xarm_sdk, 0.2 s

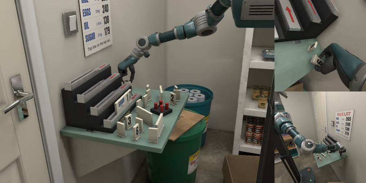R 609 -332 843, 6 -6 -100, 84 55 2, 18, tips 15 21 125, 15 63 126, 7 45 63, -10 42 56, -22 42 51. Base. Camera 128 951 1331, 29 -88 -37, -95 -30 -4
arm.set_servo_cartesian([609.2, -331.8, 843.3, 179.0, 4.5, 123.1])
arm.set_gripper_position(157)
arm.move_thumb(15.4, 21.0, 124.6)
arm.move_index(15.3, 62.7, 125.5)
arm.move_middle(6.9, 44.8, 63.0)
arm.move_ring(-10.3, 41.6, 56.3)
arm.move_little(-21.7, 41.9, 50.9)
base.move(0.0, 0.0, 0.0)

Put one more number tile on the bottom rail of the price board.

arm.set_servo_cartesian([577.6, -318.8, 846.0, 178.8, 4.1, 108.7])
arm.set_gripper_position(23)
arm.move_thumb(16.0, 35.6, 121.9)
arm.move_index(17.3, 50.3, 121.6)
arm.move_middle(6.8, 44.8, 62.9)
arm.move_ring(-10.4, 42.7, 55.7)
arm.move_little(-21.3, 42.0, 50.6)
